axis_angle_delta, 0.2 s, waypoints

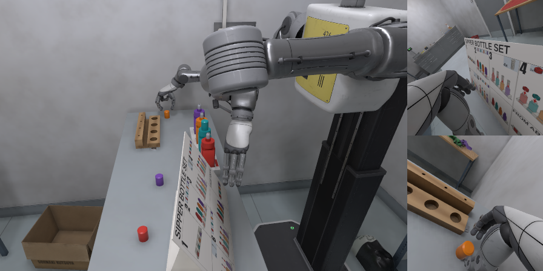R 592 -649 62, 0 0 -100, 98 -18 0, 43, tips 14 21 134, 25 81 135, 7 81 135, -11 43 71. L 414 139 209, 0 0 -100, -35 -94 0, 104, tips 9 10 133, 25 -112 135, 6 -113 135, -11 -113 131. Base. Camera 594 745 696, -13 -85 -51, -99 15 1

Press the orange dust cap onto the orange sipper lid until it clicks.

right position: 0.0 0.0 -2.5; rotation: 0.68 0.73 0.03 0.1; gripper: 4.2; thumb: 0.0 0.1 0.0; index: 0.0 -0.1 0.0; middle: 0.0 -0.2 0.0; ring: 0.0 0.0 0.0
left position: 0.0 0.0 0.0; rotation: -0.97 0.23 0.04 0.1; thumb: 0.0 0.0 0.0; middle: 0.0 0.0 0.0; ring: 0.0 0.0 0.0
base: 0.0 0.0 0.0
